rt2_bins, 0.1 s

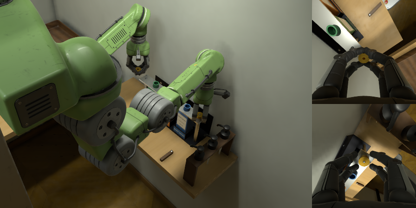R 597 -120 160, 1 0 -100, -81 -58 0, 27, tips 18 -22 147, 18 22 147, -18 22 147, -18 -21 147. L 580 213 179, 0 0 -100, -74 67 0, 0, tips 19 5 146, 18 -6 146, -18 -6 145, -18 5 145. Base. Camera -161 -617 1089, 51 49 -71, 73 -69 5

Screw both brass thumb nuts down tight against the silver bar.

0 128 128 128 128 128 128 199 128 128 128 128 128 128 128 128 128 128 128 128 131 123 132 128 128 169 255 128 128 128 128 128 128 128 128 128 128 128 128 128 128 128
